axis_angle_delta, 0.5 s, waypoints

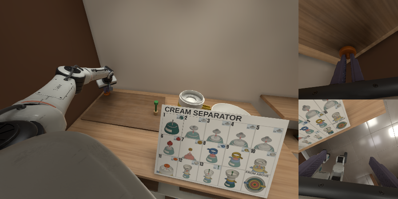R 397 -188 294, -1 0 -100, 0 -100 0, 128. L 443 834 45, 9 56 -82, -99 16 0, 13. Base. Head 43 38. Camera 133 59 542, 57 54 -61, 69 -73 0

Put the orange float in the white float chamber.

right position: 0.0 0.0 0.0
left position: 0.0 -0.3 2.0; rotation: -0.02 0.07 -1.00 0.5; gripper: 0.0
base: 0.0 0.0 0.0
head: -0.1 0.0
